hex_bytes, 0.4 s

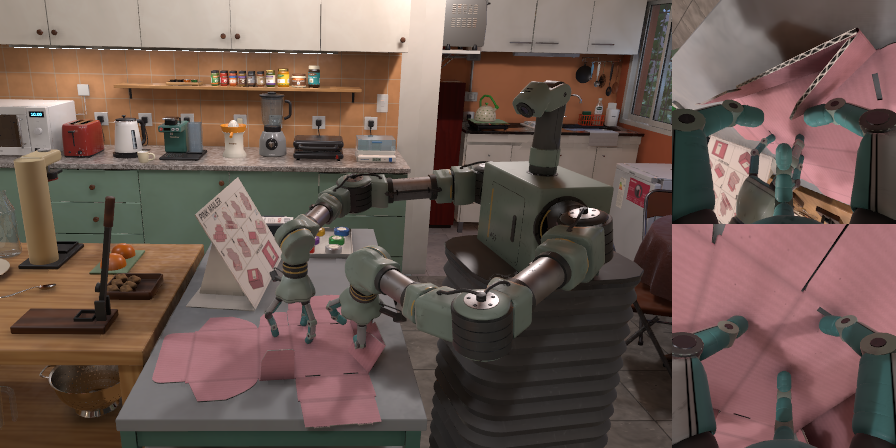R -85 675 1221, 1 100 0, 98 -1 18, 82, tips 0 -49 146, 42 24 147, -42 25 147. L 56 621 1136, -7 85 52, 12 53 -84, 44, tips 0 30 133, 26 -15 132, -26 -15 133. Base. Camera 693, 1 31 95, 100 -2 0

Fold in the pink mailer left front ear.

8008008008008008006FB8008008008018108037FC7F47EF7567966BA800800800AFC800800800800800800800800800800800800
